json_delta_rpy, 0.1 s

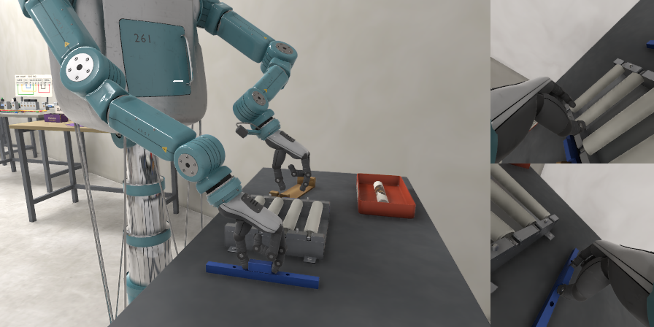R 569 -122 31, 0 0 -100, 90 43 0, 24, tips 17 20 124, 17 72 125, 6 45 63. L 466 127 101, 3 2 -100, -90 -44 -3, 20, tips 15 -22 124, 15 -71 125, 7 -43 74. Base. Camera 933 -566 359, -65 72 -24, 74 67 0

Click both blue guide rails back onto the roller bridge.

{"right": {"grip": 0.09}, "left": {"position": {"x": -11.7, "y": 15.7, "z": -1.0}, "rotation": {"roll": -0.2, "pitch": 0.3, "yaw": 0.0}}}
